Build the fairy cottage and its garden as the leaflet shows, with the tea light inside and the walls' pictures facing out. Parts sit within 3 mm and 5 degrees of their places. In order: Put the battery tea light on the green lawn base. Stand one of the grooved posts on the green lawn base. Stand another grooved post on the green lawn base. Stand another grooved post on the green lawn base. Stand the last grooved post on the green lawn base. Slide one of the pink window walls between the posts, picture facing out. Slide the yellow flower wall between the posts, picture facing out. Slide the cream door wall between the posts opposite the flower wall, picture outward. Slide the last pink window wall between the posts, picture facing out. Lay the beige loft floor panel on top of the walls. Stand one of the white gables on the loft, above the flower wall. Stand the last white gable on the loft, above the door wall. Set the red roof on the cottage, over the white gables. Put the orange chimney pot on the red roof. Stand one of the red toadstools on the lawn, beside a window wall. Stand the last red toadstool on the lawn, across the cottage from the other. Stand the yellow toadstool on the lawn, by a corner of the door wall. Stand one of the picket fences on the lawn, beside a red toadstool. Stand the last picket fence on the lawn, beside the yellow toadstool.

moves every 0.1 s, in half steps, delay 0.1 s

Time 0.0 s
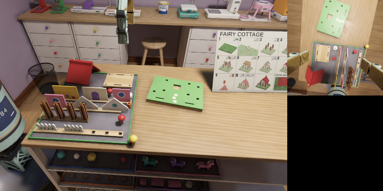C541 R488563413500600500495500400176e387419401

hold
R500510500500498500500
R500526498500492500500
R498544498500480500500
R498558498500466500460
R498572498500452500460
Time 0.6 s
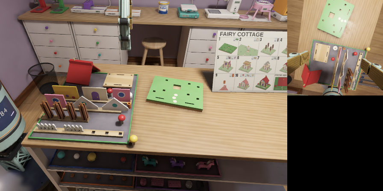C541 R487570412500600500506500400173e389420401

R498584498500442498460
R496590498500438498460
R496590498500438498460
R496592500500438498460
R496592500500436498460
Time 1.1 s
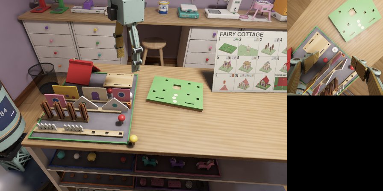C541 R487594412499600500558500419113e401427402

R498590500500438498460
R498586498500442498462
R498574500500450498500
R498562500500460498500
R498550500500474498500
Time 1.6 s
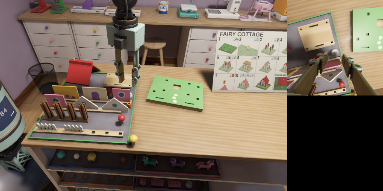C541 R486617412499600500592501461054e416437404

R500536500500488498500
R500520500
hold
hold
hold
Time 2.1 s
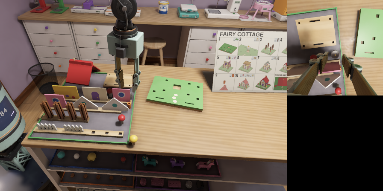C541 R486623412500600500595500469054e421441404

R500502500
R500510500
R500518500
R500526500
R500530500
R500530500
